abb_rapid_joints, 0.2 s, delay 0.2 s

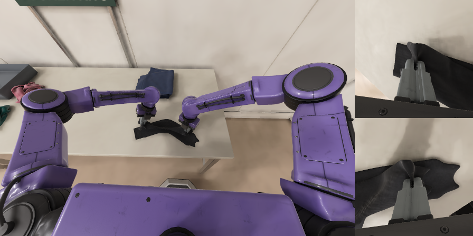R joints 112 14 49 103 -57 -60 -55, 438 -39 879, 0 0 -100, -54 -84 -1, 3. L joints 93 36 66 96 -56 -113 -60, 471 224 886, -16 39 -91, 35 -84 -42, 4. Torso joints 783. Base. Head 3 57. Camera 120 3 1486, 54 3 -84, 5 -100 0
T_ROB_R: MoveAbsJ [111.8,13.6,48.6,103.2,-57.3,-60.5,-55.0], vmax, fine, tool0;
T_ROB_R: g_MoveTo 3.2;
T_ROB_L: MoveAbsJ [93.3,36.0,65.9,96.0,-55.9,-113.0,-60.4], vmax, fine, tool0;
T_ROB_L: g_MoveTo 3.5;
Set_torso [783.5];
Set_base [0.0,0.0,0.0];
Set_head [2.9,57.2];

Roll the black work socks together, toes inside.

T_ROB_R: MoveAbsJ [111.4,13.4,48.4,103.0,-57.7,-60.2,-54.9], vmax, fine, tool0;
T_ROB_R: g_MoveTo 1.3;
T_ROB_L: MoveAbsJ [93.0,36.0,65.8,96.1,-56.3,-112.6,-60.4], vmax, fine, tool0;
T_ROB_L: g_MoveTo 0.0;
